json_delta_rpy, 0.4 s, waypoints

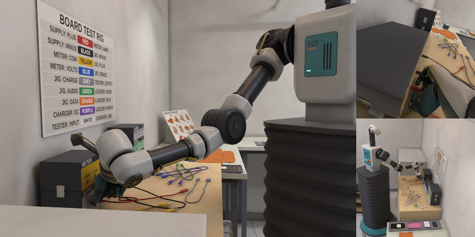R 548 -351 903, 30 -28 -91, -69 -72 0, 9, tips 17 30 106, 18 63 108, 7 44 67, -10 42 59, -22 39 53. Base. Camera 823 428 1198, -57 -82 -8, -82 57 -1

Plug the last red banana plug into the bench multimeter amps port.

{"arm": {"position": {"x": -13.5, "y": 15.6, "z": 20.0}, "rotation": {"roll": -0.1, "pitch": -0.1, "yaw": 0.1}, "grip": 0.07, "thumb": {"thumb_x": 0.1, "thumb_y": 1.8, "thumb_z": 0.0}, "index": {"index_x": 0.0, "index_y": -0.4, "index_z": -0.4}, "middle": {"middle_x": -0.6, "middle_y": 0.0, "middle_z": 6.5}, "ring": {"ring_x": 0.1, "ring_y": -2.0, "ring_z": 6.8}, "little": {"little_x": 0.2, "little_y": -0.4, "little_z": 3.5}}, "base": {"forward": -0.4, "left": -0.2, "turn_left": 0.0}}
